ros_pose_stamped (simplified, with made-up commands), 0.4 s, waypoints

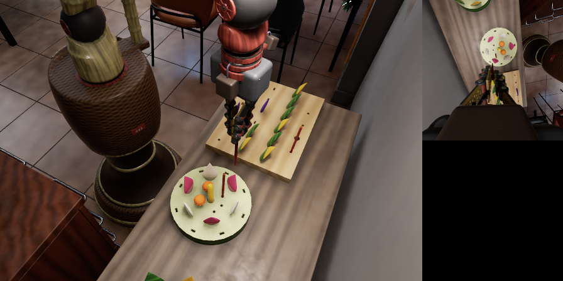R 673 26 1161, 1 1 -100, -98 -17 -1, 6. Base. Camera 935 -266 1640, -46 39 -80, 66 75 -1
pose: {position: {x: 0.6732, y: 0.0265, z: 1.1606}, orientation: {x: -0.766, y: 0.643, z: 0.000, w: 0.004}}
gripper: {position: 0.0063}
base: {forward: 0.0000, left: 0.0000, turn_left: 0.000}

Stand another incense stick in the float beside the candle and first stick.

pose: {position: {x: 0.6780, y: -0.0243, z: 1.0793}, orientation: {x: -0.761, y: 0.649, z: -0.002, w: 0.001}}
gripper: {position: 0.0076}
base: {forward: 0.0001, left: 0.0001, turn_left: 0.000}
